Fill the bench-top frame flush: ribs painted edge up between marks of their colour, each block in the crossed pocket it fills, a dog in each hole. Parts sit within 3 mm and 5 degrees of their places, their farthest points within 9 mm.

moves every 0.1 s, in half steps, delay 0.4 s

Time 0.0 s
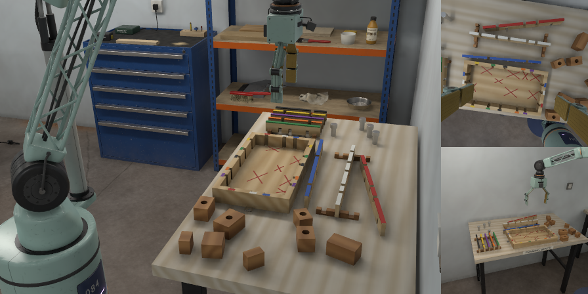C526 R543628608500600500466500406176e439510565

hold
B500503500
B500509500
B500519500
B500530500
B500540500
B500547500
B500554500
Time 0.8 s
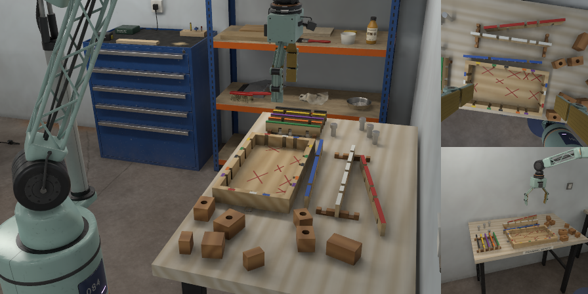C526 R544628610500600500466500406176e439510567

B500560500
B500564501
B500567501
B500569500
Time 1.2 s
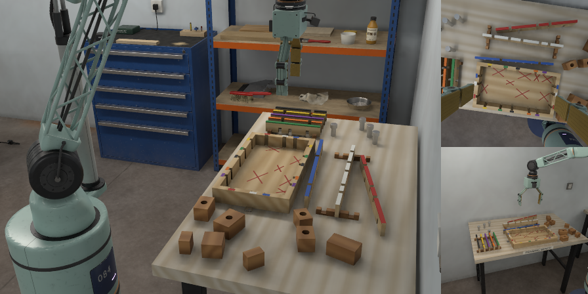C526 R550628626500600500466500406176e444510580

B500569500
B500567500
B500563500
B500558500
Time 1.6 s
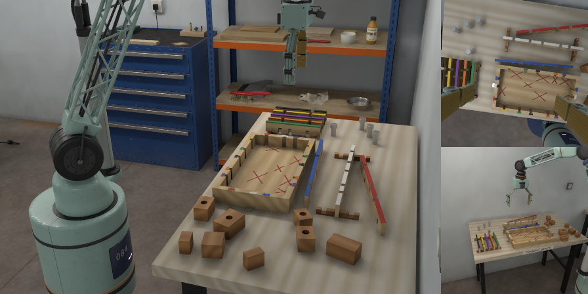C526 R559628651500600500466500406176e453510605

B501552501
B501546501
B500537500
B499528500
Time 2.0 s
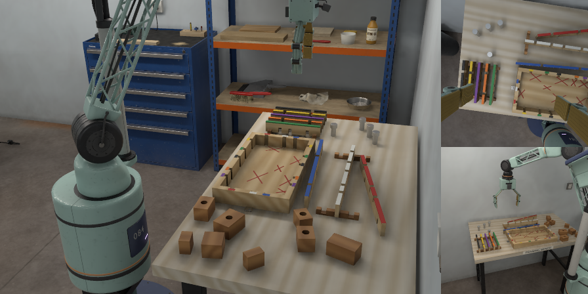C526 R568629677500600500466500406176e462510631

B500518500
hold
B500501504
B500499511
